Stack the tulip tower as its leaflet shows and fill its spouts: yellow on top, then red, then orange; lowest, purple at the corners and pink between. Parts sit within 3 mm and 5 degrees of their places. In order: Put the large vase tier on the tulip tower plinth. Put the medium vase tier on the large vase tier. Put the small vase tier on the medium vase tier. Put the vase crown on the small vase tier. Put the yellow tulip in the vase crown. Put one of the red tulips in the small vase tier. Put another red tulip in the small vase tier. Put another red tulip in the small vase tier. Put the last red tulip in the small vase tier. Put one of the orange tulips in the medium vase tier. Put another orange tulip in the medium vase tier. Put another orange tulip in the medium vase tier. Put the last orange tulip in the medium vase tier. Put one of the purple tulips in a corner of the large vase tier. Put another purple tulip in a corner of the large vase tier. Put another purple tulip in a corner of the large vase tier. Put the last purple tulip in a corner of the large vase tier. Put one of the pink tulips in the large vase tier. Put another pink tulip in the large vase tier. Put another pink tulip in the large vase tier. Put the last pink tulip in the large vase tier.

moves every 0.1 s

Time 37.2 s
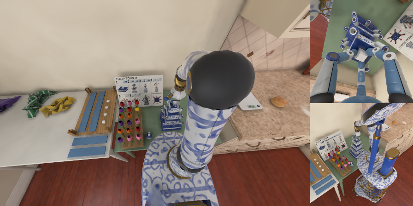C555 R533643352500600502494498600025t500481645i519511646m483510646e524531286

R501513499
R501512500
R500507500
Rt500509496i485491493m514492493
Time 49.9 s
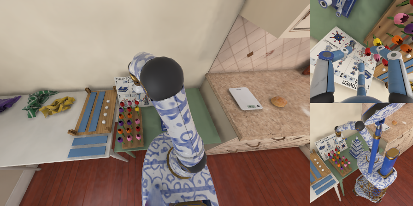C555 R474645368503600510402504480051t500466646i529516647m471517646e502540296

R461529519508498502500
R472526515506498501500
R484521510504499501500
R494512505
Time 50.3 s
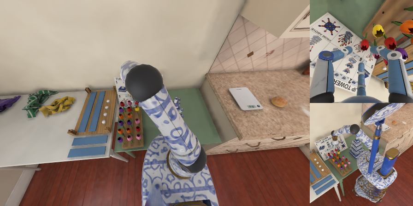C555 R464655373501599517402505479051t500466646i529516647m471517646e492547301

hold
hold
hold
B499500500
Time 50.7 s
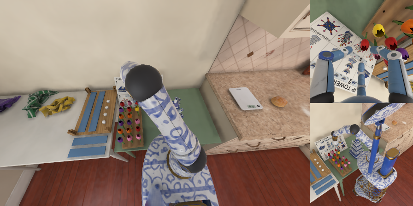C555 R464655374501599517402505479051t500466646i529516647m471517646e491548301

B491500500
B476501500
B465502500
B464502500
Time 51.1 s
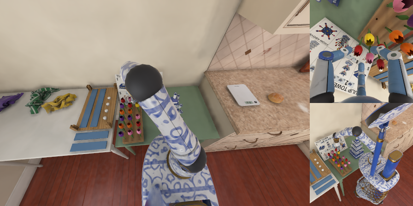C555 R464655374501598517402505479051t500466646i529516647m471517646e492548304

R500500501 B472501500
hold
hold
hold
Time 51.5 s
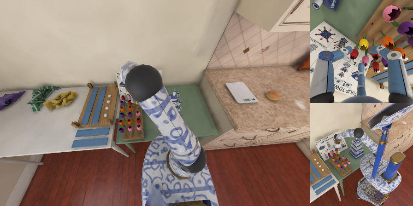C555 R464655373501599517402505479051t500466646i529516647m471517646e492548301

hold
R500501498i499500500
R500511500
R499521500t500504499i494497498m505497499
